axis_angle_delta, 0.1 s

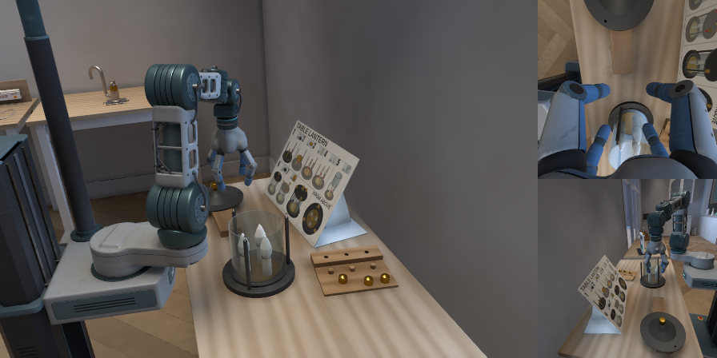R 358 250 219, 0 0 -100, 79 -61 0, 84, tips 0 -51 158, 54 0 158, 0 52 158, -57 0 158. Base. Camera 307 -974 785, 12 90 -43, 99 -15 -5

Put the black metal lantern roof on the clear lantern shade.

position: -1.3 5.6 -1.0; rotation: 0.00 0.00 1.00 17.5; gripper: 6.2; thumb: 0.0 1.3 0.0; index: -1.2 0.0 0.0; middle: 0.0 -1.2 0.0; ring: 1.2 0.0 0.0
base: 0.0 0.0 0.0
